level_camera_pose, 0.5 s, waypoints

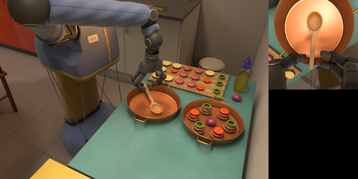R 66 655 924, -4 99 14, -95 0 -33, 36, tips 0 -30 159, 15 28 161, -15 29 160. Base. Camera 729, 0 59 81, 100 0 0
R516664481496599514405500467036t500500500i500500500m500500500 B500500500

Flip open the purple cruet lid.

R517657481495599514405500467036
